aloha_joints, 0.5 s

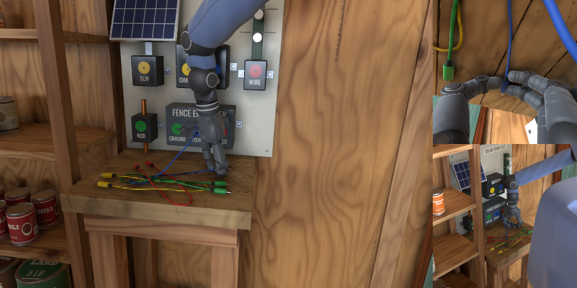R joints 97 19 -120 91 -64 -6 117, 847 -79 774, 19 -9 -98, 71 70 7, 7, tips 0 -16 159, 15 14 159, -15 13 160. Torso joints 674. Camera 159 -465 1093, 83 48 -29, 50 -86 2
[1.687, 0.332, -2.093, 1.584, -1.110, -0.112, 2.047, 0.05, 0.000, -0.016, 0.159, 0.015, 0.014, 0.159, -0.015, 0.013, 0.160, 0.674]

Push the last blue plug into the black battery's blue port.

[1.686, 0.331, -2.095, 1.584, -1.111, -0.114, 2.047, 0.03, 0.000, -0.015, 0.158, 0.015, 0.009, 0.160, -0.015, 0.013, 0.160, 0.674]
